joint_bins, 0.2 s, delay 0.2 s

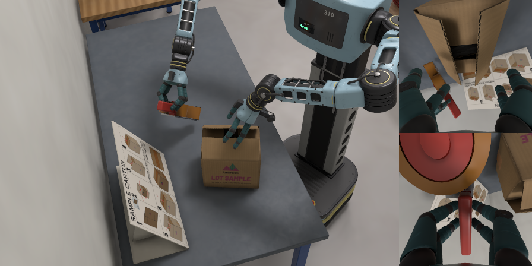R joints 87 75 -111 107 -116 19 117, 571 -289 1017, 68 33 -65, -39 92 6, 15, tips 18 -16 130, 19 15 130, -19 16 130, -19 -16 130. L joints 97 25 -107 99 82 -46 -68, 511 -38 1046, 28 -42 -87, 83 56 0, 112, tips 19 77 124, 19 -80 123, -19 -38 132, -19 66 130. Torso joints 807. Base. Camera 1220 618 2192, -41 -49 -77, -70 71 -7

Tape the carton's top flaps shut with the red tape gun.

119 124 135 119 125 113 138 2 128 128 128 128 128 128 128 128 128 128 128 128 128 128 128 128 128 128 128 247 128 121 129 128 136 130 128 128 128 128 124 128 128 128 128 128
